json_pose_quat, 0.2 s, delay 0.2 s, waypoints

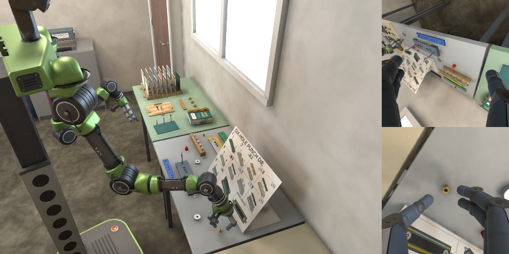R 464 -592 862, 0 0 -100, -50 87 0, 38, tips 0 -28 145, 12 26 146, -12 27 147. L 429 173 1020, 20 -70 -68, 45 69 -57, 126, tips 0 75 145, 12 -74 147, -12 -74 147. Base. Camera -64 -1184 1935, 45 69 -57, 83 -56 -2
{"right": {"position": [0.464, -0.592, 0.862], "rotation": [0.001, -0.259, 0.966, 0.002], "gripper": 0.038, "thumb": [0.000, -0.028, 0.145], "index": [0.012, 0.026, 0.146], "middle": [-0.012, 0.027, 0.147]}, "left": {"position": [0.429, 0.173, 1.020], "rotation": [0.183, 0.176, 0.900, -0.355], "gripper": 0.126, "thumb": [0.000, 0.075, 0.145], "index": [0.012, -0.074, 0.147], "middle": [-0.012, -0.074, 0.147]}, "base": [0.000, 0.000, 0.000]}

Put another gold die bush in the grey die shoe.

{"right": {"position": [0.465, -0.591, 0.844], "rotation": [0.001, -0.260, 0.966, 0.000], "gripper": 0.023, "thumb": [0.000, -0.020, 0.145], "index": [0.012, 0.020, 0.146], "middle": [-0.012, 0.019, 0.147]}, "left": {"position": [0.429, 0.174, 1.020], "rotation": [0.184, 0.170, 0.901, -0.353]}}
